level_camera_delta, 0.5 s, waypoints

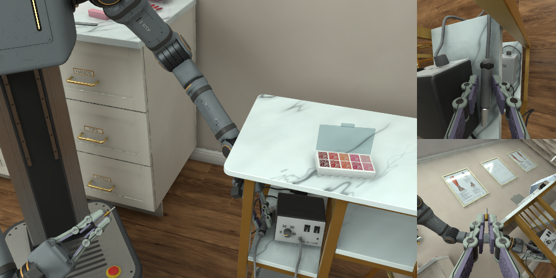R -207 587 583, 74 -51 43, 66 62 -41, 5. L 162 854 848, 35 85 -39, -84 47 27, 27. Camera 881, 1 56 83, 100 -1 0

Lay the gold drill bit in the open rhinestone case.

R500500500500500500495 L472483511497503491501
